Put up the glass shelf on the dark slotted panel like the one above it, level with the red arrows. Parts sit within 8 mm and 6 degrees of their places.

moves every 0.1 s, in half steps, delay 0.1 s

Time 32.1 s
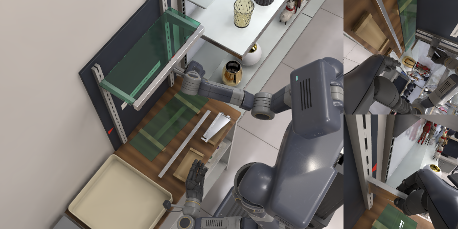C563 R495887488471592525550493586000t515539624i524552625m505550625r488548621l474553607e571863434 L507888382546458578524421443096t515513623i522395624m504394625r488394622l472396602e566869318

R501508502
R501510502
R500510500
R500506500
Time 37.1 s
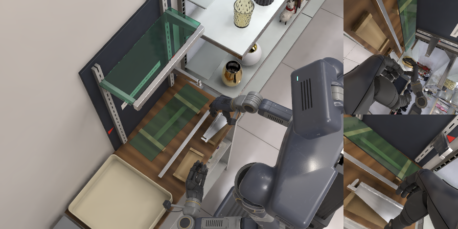C563 R528915451489599496417493555065t516483621i521562625m504563625r487563622l473575609e625869403 L507888382546458578524421443048t515484624i521421625m504422625r488421622l472419609e566869318

R501510502
R498520504497498500500t500501501
R494530505
R494536505t500501500
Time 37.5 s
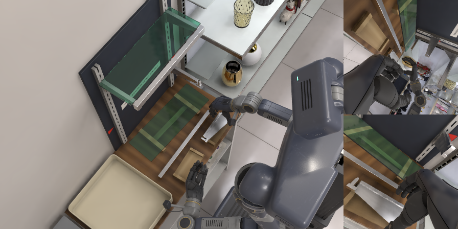C563 R528918451489599494416494555065t515482621i521562625m504563625r487563622l473575609e624870403 L507888382546458578524421443048t515484624i521421625m504422625r488421622l472419609e566869318

R495536504t500499500
R498530501
R502522499
R502514499
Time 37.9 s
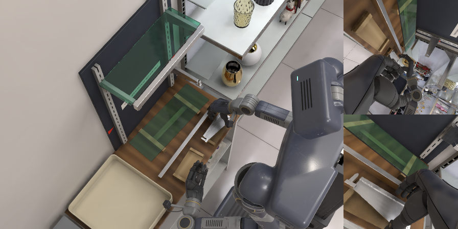C563 R527926452489599494416494555066t515482621i521562625m504563625r487563622l473575609e623870404 L507888382546458578524421443048t515484624i521421625m504422625r488421622l472419609e566869318

hold
hold
hold
Rt498512503i500492497m501492496r500492497
hold
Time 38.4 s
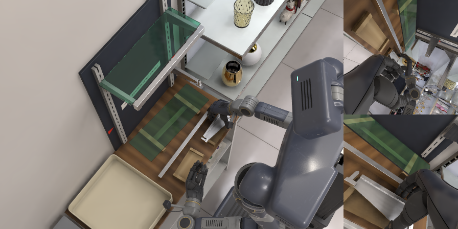C563 R526927452489599494416494555065t515482621i521562625m504562625r487563622l473575609e623870404 L507888382546458578524421443048t515484624i521421625m504422625r488421622l472419609e566869318

Rt499512502i500492497m500492496r500492497
Rt500512502i499492497m500492496r501492496
Rt500516502r501493496
Rt499520502i499492497m501493496r501493496
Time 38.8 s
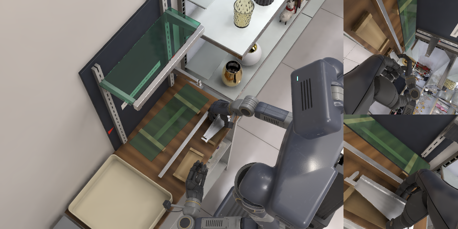C563 R527927452489599494416494555049t515491623i521555623m504554621r488554618l472575609e623870404 L507888382546458578524421443048t515484624i521421625m504422625r488421622l472419609e566869318

Rt497521502i500492496r501493496
Rt496520502
Rt496516502
hold
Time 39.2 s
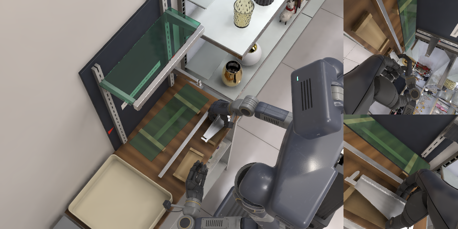C563 R527927452489599494416494555048t515491623i522554622m505554621r488553617l472575609e623870404 L507888382546458578524421443048t515484624i521421625m504422625r488421622l472419609e566869318

hold
hold
R503492498 L506498501497500502500
R505480496 L510498503494500502500
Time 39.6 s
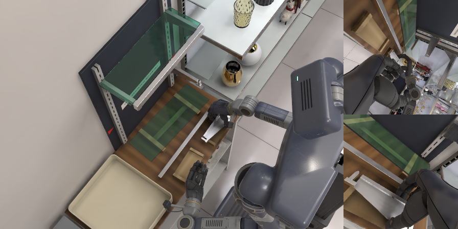C563 R527926452489599494416494555048t515491623i522554622m505554620r488552617l472575609e623870404 L507888383547459579525421444048t515484624i521421625m504422625r488421622l472419609e566869318

R508464494501498502500 L516498505490500503500
R509452488502494503500 L522498506484502505500
R508444477504486505500 L526496508480502507500
R506444465506474505500 L528496511478500507500
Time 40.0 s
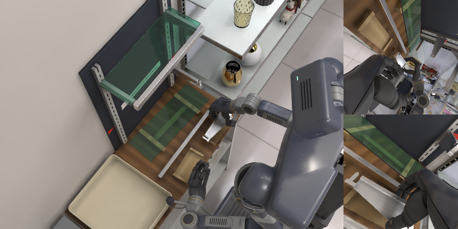C563 R528919450488599495415492551048t515491623i522554622m505553620r488552617l472575609e625869403 L511888384548468582527417452048t515484624i521421625m504422625r488421622l472419609e569867315

R505446454512460509500 L528496511478500507500
R502448443514452512500 L530496510478500507500
R501450439514448512500 L531496511478500507500
R503450438514446512500 L530496513478500507500
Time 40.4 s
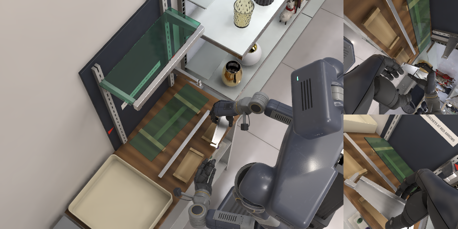C563 R528905437481598500403481516048t515491623i522554622m505553620r488552617l472575609e633866402 L518888387550488586532411469048t515484624i521421625m504422625r488421622l472419609e576862309

R503450438514444515500 L528496511478502507500
R503452438515444514500 L528496511478502507500
R501454439514446512500 L526498511479500506500
R501454439514446512500 L522498509484500505500
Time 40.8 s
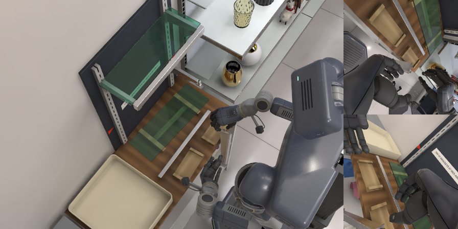C563 R528894423470596501408472472026t512507625i521547619m505548617r489547614l473575609e637865406 L524888390550505586537408484048t515484624i521421625m504422625r488421622l472419609e578859304

R501456444514450512500 L515496506488500504500
R501462452513456510500 L511498504492500503500
R501472464509468508500
R500482477504480505500
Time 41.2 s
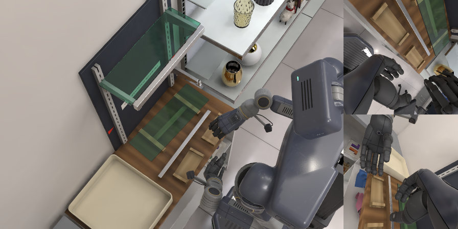C563 R528886413463593499425469441025t512508625i521547619m505548617r489547614l473575609e635867410 L526888391550512586539408490048t515485624i521421625m504422625r488421622l472419609e579858303

R502492489501490502500
hold
hold
hold
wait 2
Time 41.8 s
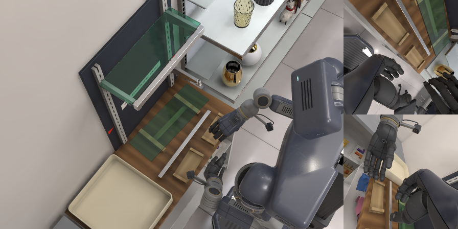C563 R528885411462593497428469438025t512508625i521547619m505548617r489547614l473575609e634867410 L526888391550512586539408490048t515485624i521421625m504422625r488421622l472419609e579858303

R498500501
hold
R500500500
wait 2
R506512498499506498500t503512499i500526507m499521508r499528508l500501500 L503500498505500496500
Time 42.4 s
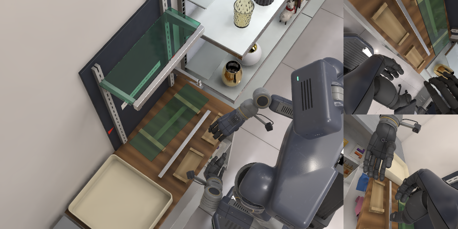C563 R527885411462593497428469438025t512508625i521547619m505548617r489547614l473575609e633867410 L526888391550512586539408490048t515485624i521421625m504422625r488421622l472419609e579858303

R512528496496514498500t503504499i500532507m499532508r499534508l500509500 L506502495511502492500
R518552494494524495500 L510504490519502486500
R524572492491536494500i500514501m500515501r500512500l500507500 L515506486526504481500
R530586490490544493500i500506500r500505500 L518506484533504477500
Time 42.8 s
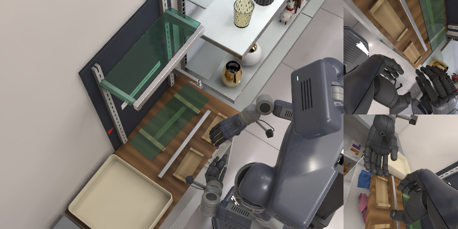C563 R531896410465594500417469454052t514512624i521579626m504580626r487580622l472584609e643862407 L528888389552494585528407477048t515485624i521421625m504422625r488421622l472419609e580858303

R534596489488548491500 L520506483539504473500
R536600488487550492500r500501500e527464437 L520508483541504471500
R534600489487550492500 L518506484541504474500
R533600490487550490500 L516506485536504475500
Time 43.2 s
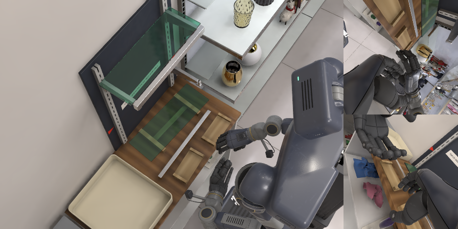C563 R539918408472596502404473492055t514512624i521582626m504582626r487582622l472585609e650854394 L533888385550458576508415448048t515485624i521421625m504422625r488421622l472419609e579860306

R533600490487550490500 L514506489530504480500
R533600490487550492500 L512504493522502486500
R536600491487550492500 L508502497513502490500
R535600493487550490500 L504500499506502495500
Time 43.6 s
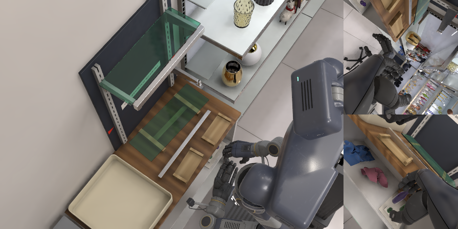C563 R546938406479598501406479527055t515512624i521582626m504582626r487582622l472585609e645852382 L535888383545441567498425434048t515485624i521421625m504422625r488421622l472419609e577861308

R534598492487548490500
R530590493488544491500 L500500500
R528578494490538493500
R522558496494528495500
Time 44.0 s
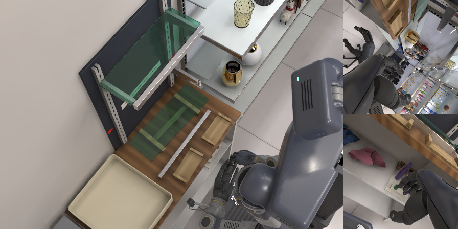C563 R554961404486599498423491563055t515512624i521582626m504582626r487582622l472585609e630855374 L535888383544439565497426433048t515485624i521421625m504422625r488421622l472419609e576862308

R513536498496518495500e479512506
R506516498e492506506
R503504500499502498500
R501500502
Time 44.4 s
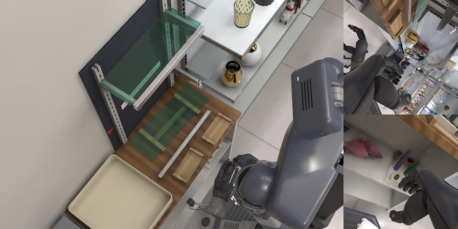C563 R556966403488599497428494569055t515512624i521582626m504582626r487582622l472585609e627856374 L535888383544439565497426433048t515485624i521421625m504422625r488421622l472419609e576862308

hold
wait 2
L501500502
L502500503
hold
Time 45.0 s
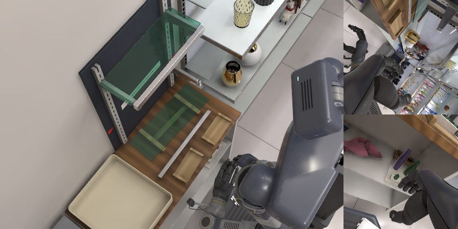C563 R556966403488599497428494569055t515512624i521582626m504582626r487582622l472585609e627856374 L535888383544439565497426433048t515485624i521421625m504422625r488421622l472419609e576862308

hold
hold
R500504500 L500504500
R500514500e504516502 L500514500e498514494
R500524500e504526499 L501524502e500526493
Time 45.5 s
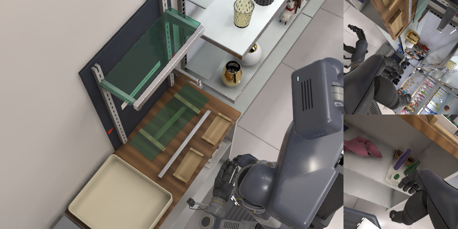C563 R556968403488599497428494569055t515512624i521582626m504582626r487582622l472585609e627858375 L535890383544439566497426433048t515485624i521421625m504422625r488421622l472419609e576863308

R500520500e500522497 L501520502e503524498
R501508502e500508497 L500508500
Re500502500
hold
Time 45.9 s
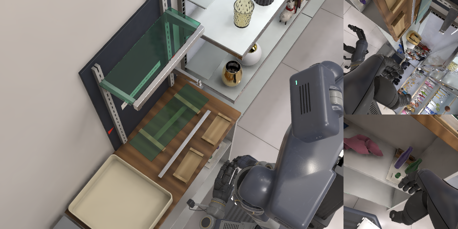C563 R556971403488599497428494569055t515512624i521582626m504582626r487582622l472585609e627861374 L535893383544439566497426433048t515485624i521421625m504422625r488421622l472419609e576866308

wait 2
Re508504511
Re517508522
R500500500e519510528
Re520510530
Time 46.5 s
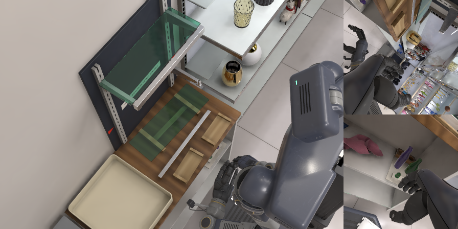C563 R556971403488599497428494569055t515512624i521582626m504582626r487582622l472585609e630862379 L535893383544439565497426433048t515485624i521421625m504422625r488421622l472419609e576866308

Re519510531
Re518512537
Re519512541
Re517514545
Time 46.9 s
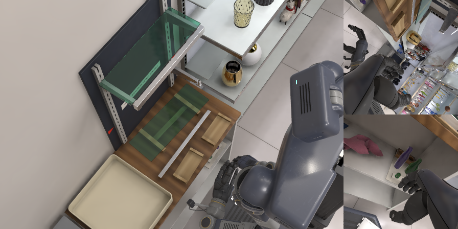C563 R556971403488599497428494569055t515512624i521582626m504582626r487582622l472585609e634865387 L535893383544439565497426433048t515485624i521421625m504422625r488421622l472419609e576866308

Re513514548
Re509514551
R500500497e506510541
hold
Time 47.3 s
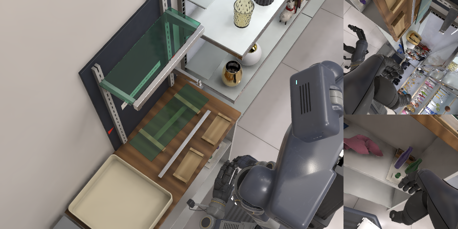C563 R556971403488599497428494569055t515512624i521582626m504582626r487582622l472585609e637868397 L535893383544439566497426433048t515485624i521421625m504422625r488421622l472419609e576866308

hold
hold
hold
R501504502 L502504499
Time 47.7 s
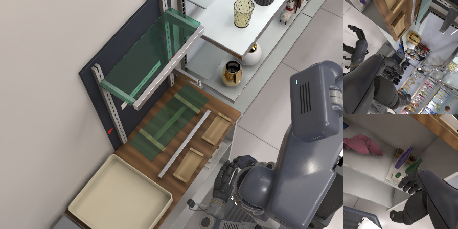C563 R556971403488599497428494569055t515512624i521582626m504582626r487582622l472585609e637868397 L535893383544439565497426433048t515485624i521421625m504422625r488421622l472419609e576866308

R501512502e501512502 L502512499e502512499
R500520500e503522500 L501520502e502522499
R500526500e502528499 L501526502e502528499
R500532500e502532499 L500532500e500532500
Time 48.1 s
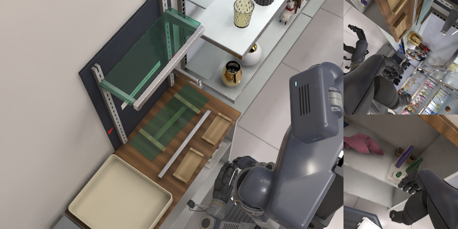C563 R556974403488599497428494569055t515512624i521582626m504582626r487582622l472585609e637872398 L535896383544439566497426433048t515485624i521421625m504422625r488421622l472419609e576870308

R500538500e500538500 L500538500e500538500
R500544500e497542502 L500544500e498542501
R500550500e494544505 L500550500e497542502
R500548500e495544504 L500548500e497542502
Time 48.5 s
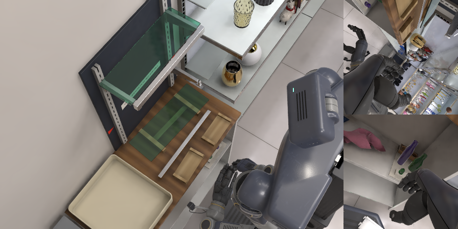C563 R556983403488599497428494569055t515512624i521582626m504582626r487582622l472585609e636881398 L535906383544439565497426433048t515485624i521421625m504422625r488421622l472419609e575879308

R500544500e498542501 L500542500e500540500
R502540499e500540500 L500540500e500540500
R502538499e503538500 L500540500e500538500
R502536499e502538499 L501536502e502538499
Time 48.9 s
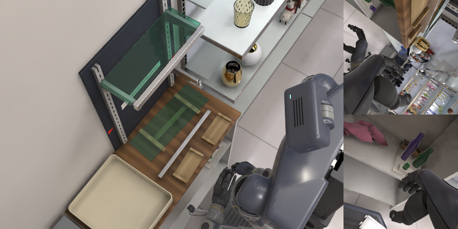C563 R556992403488599497428494569055t515512624i521582626m504582626r487582622l472585609e635889399 L535914383544439566497426433048t515485624i521421625m504422625r488421622l472419609e575886308

R500538500e502538499 L501536502e502538499
R501538502e502538499 L500538500e502538499
R500540500e500540500 L500540500e500540500
R500540500e500540500 L500538500e503540500
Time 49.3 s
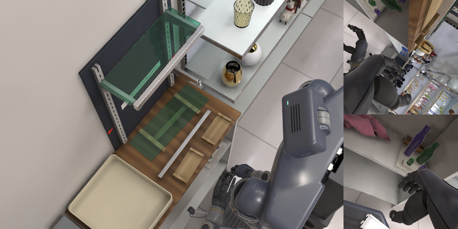C563 R556999403488599497428494569055t515512624i521582626m504582626r487582622l472585609e636900398 L535924383544439566497426433048t515485624i521421625m504422625r488421622l472419609e575897308

R500540500e500540500 L502540499e501540502
R502540499e500540500 L502540499e500540500
R500538500e502540499 L500538500e502540499
R500540500e500540500 L500540500e500540500
